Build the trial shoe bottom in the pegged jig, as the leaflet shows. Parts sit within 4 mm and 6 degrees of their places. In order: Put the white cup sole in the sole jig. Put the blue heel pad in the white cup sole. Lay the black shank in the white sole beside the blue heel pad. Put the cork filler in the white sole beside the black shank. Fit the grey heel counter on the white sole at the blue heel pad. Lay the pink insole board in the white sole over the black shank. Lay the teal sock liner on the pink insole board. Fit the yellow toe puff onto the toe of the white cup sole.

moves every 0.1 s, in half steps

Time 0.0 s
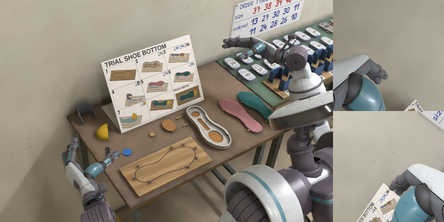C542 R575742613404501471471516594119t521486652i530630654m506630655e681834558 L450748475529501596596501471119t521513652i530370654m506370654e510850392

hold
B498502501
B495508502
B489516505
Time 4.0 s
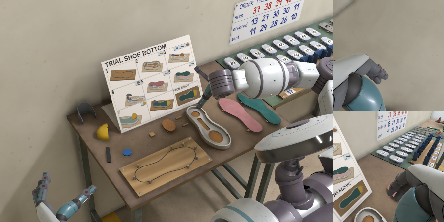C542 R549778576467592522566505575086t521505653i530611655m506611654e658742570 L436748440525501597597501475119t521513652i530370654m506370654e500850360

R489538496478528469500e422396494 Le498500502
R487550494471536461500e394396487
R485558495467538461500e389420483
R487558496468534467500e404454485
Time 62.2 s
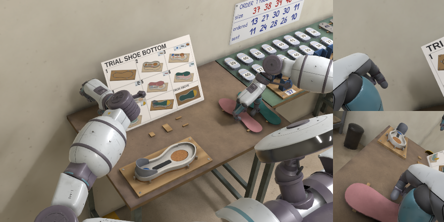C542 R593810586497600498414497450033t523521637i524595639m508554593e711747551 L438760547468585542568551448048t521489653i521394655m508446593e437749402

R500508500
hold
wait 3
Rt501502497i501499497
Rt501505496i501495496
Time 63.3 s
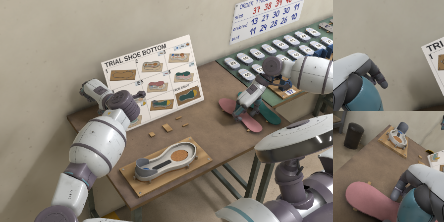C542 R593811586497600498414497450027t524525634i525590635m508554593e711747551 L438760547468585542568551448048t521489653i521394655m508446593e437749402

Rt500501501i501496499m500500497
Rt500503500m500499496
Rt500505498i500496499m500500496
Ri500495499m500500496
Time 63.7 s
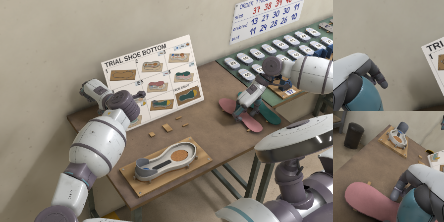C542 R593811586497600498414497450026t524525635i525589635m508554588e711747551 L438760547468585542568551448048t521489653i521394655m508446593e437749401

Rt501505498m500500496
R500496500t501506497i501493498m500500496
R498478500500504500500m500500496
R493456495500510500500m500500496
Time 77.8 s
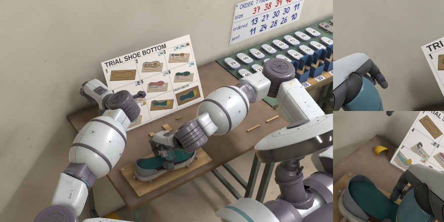C542 R503800512494600500447497585026t525526634i525589636m508555579e608741565 L438760547468585542568551448048t521489653i521394655m508446593e437748401

R500518500
hold
R500502500t500502499i501496498
Rt501500500i500499500
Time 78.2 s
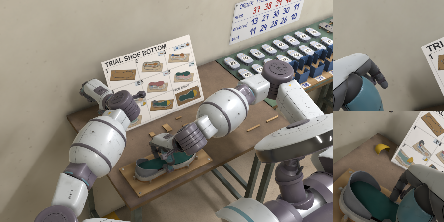C542 R503802512494600500447497585026t525526634i525589636m508555579e608743565 L438760547468585542568551448048t521489653i521394655m508446593e437748401

Rt500499500i500501500
hold
Rt500498500i500502500
Rt500498500i500503500m500500501
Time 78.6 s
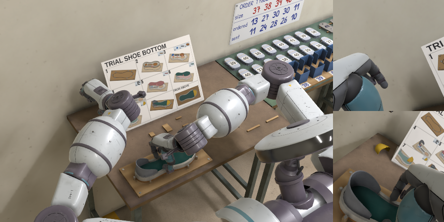C542 R503802512494600499447497585027t525525634i525590636m508555579e608743565 L438760547468585542568551448048t521489653i521394655m508446593e437748401

Rt499497502i499504501m500499507
Rm500498509
Rt499499501m500499509
Rm500500507
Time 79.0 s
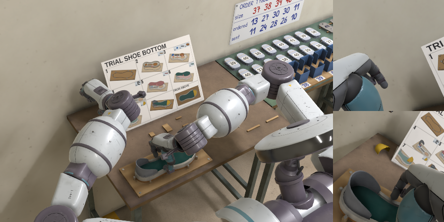C542 R503802512494600500447497585031t524522635i524594637m508554588e608743565 L438760547468585542568551448048t521489653i521394655m508446593e437748401

hold
Rm500501503
hold
R500480502m500500501 L501516504495508497500t501503500i500497500
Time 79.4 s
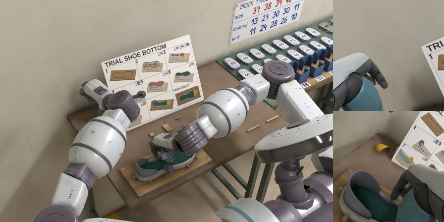C542 R503802512494600500447497585031t524523635i524594637m508555592e608743565 L438760547468585542568551448048t521489653i521394655m508446593e437748401

R503448506502502502500e506462499 L504542509486522490500t501507500i500494500
R514422522505504505500e527446503 L505566515475538486500t500510500i500491500
R531410547509506506500 L505578519466550482500i500493500
R548418575512508508500 L506584523460556483500t500505500
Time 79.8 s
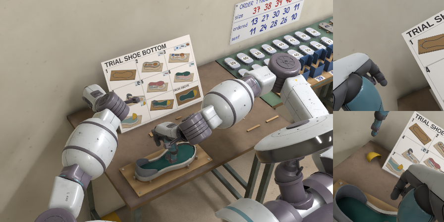C542 R506788517491600503449492586031t524523635i524594637m508554593e614734566 L439772549485593533557535426061t521498653i521386655m508446593e437749400

R559434593512508510500e602470516 L511582527457558485500
R565454604512510512500e615482516 L510580525460556491500e506496554
R568464606514510512500e616492514 L512576522466548494500e508502555
R568468606516512511500e615498506 L509556515477532498500
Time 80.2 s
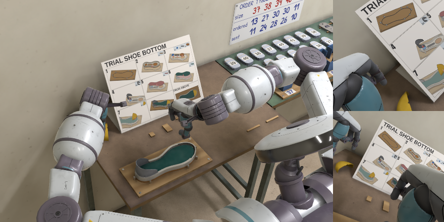C542 R519777538483598514456480588031t524523635i524594637m508554593e637730569 L442789553499600507524507403064t521500653i521385655m508446593e438749410

R567470604518512511500e610502501 L503530506488516500500
R565470604518512511500e607508497
R567468604518510511500e608510491
R568470606516512511500e605512487
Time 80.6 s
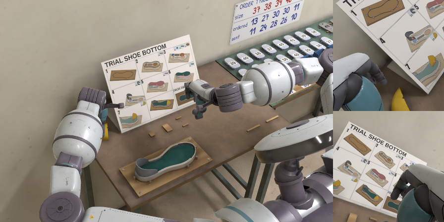C542 R533770561477593527466466588031t524523635i524594637m508554593e661731568 L442793553499600502517502402064t521500653i521385655m508446593e438750413

R568472606516512509500e598508482
R564472606516510509500e592512479
R564470606516510507500e589514478 L500502500
R563470601514508508500e579514476
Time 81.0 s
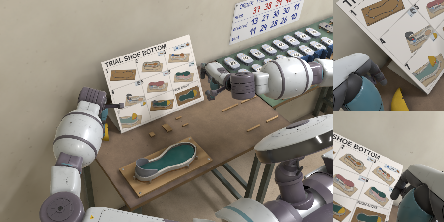C542 R547763584474588539475455586031t524523635i524594637m508554593e681734564 L443793554500600502518502402064t521500653i521385655m508446593e438750413

R559472593513506506500e571512475
R543480570509506504500e550510483
R520494533e521504492
R503498508e506502499
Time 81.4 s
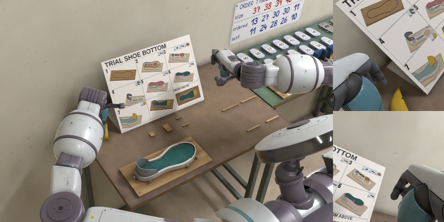C542 R556759599473585545480449584031t524523635i524594637m508554593e691735561 L443793554499600502518502402064t521500653i521385655m508446593e438750413

R498500498502500500500
hold
hold
hold
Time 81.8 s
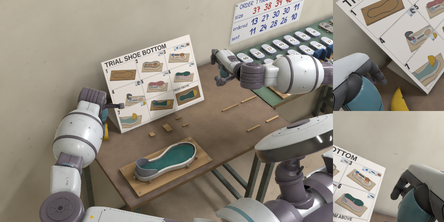C542 R556759599473585546480449583031t524523635i524594637m508554593e691736561 L443793554500600502518502402064t521500653i521385655m508446593e438750413

L515516514500498498500
L529534525
L527550524500498500500
L514550512
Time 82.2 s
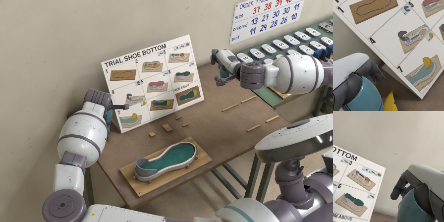C542 R556759599473585546480449583031t524523635i524594637m508554593e691736561 L447799557500600502519502402064t521500653i521385655m508446593e439752417

L504540501
L500526498
L500516498
L502514500
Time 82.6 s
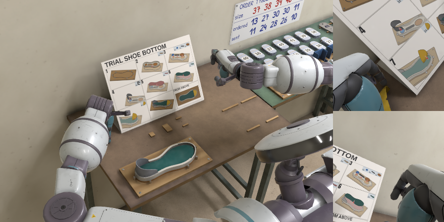C542 R556759598473585546480449583031t524523635i524594637m508554593e691736561 L447806557500600502519502402064t521500653i521385655m508446593e439756417

L500508502e499494504
Le499490504
hold
Lt500497500i500502500
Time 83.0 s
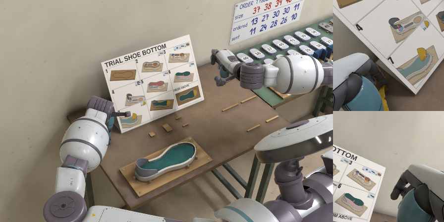C542 R556759599473585546480449583031t524523635i524594637m508554593e691736561 L447807558500600502519502402064t521500653i521385655m508446593e439755417

Lt500494500i500505500
Lt500494500
Lt500494500i500505500
Lt500494500i500505500
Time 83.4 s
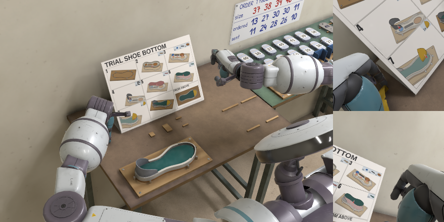C542 R556759598473585546480449583031t524523635i524594637m508554593e691736561 L447807558500600502519502402057t522495653i521389655m508446593e439755417

Lt500495500i500505500
Lt500497500i500502500
Lt500494500i500506500m500500497
Lt500493501i501507501m500501496
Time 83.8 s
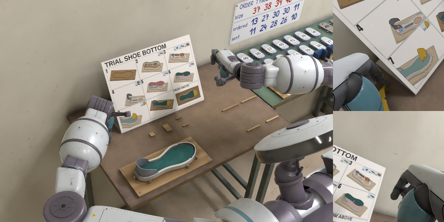C542 R556759598473585546480449583031t524523635i524594637m508554593e691736561 L447807558500600502519502402053t522492653i521391654m508446592e439755417

Lt500492500i501509500
Lt500491500m500500496
Lm500500496
Lm500500496
